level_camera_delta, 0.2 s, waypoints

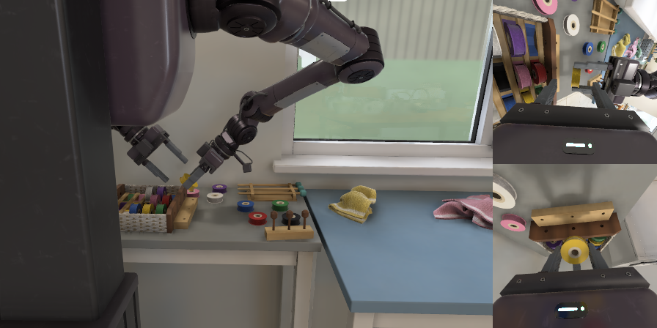R -155 305 915, -70 72 1, -2 0 -100, 51. L -199 271 917, 70 71 -2, 71 -71 -1, 68. Camera 411, 0 27 96, 100 -1 0

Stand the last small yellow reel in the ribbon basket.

R498498501500500501490 L503501500500500500500
